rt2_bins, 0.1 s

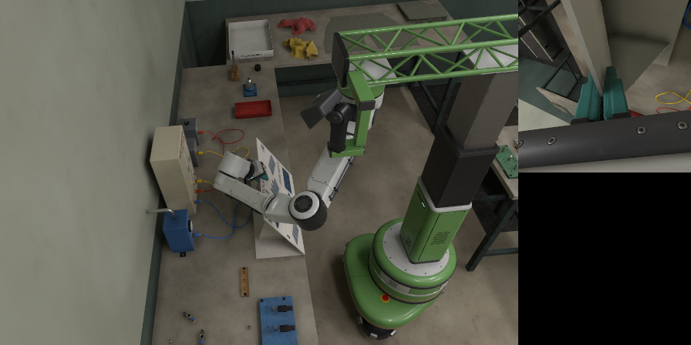R 646 -38 1092, -47 -36 -80, 87 -2 -50, 7. Base. Camera 682 986 2252, -1 -67 -74, -99 9 -6

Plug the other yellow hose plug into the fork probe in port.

0 138 128 128 128 128 128 251 128 128 128
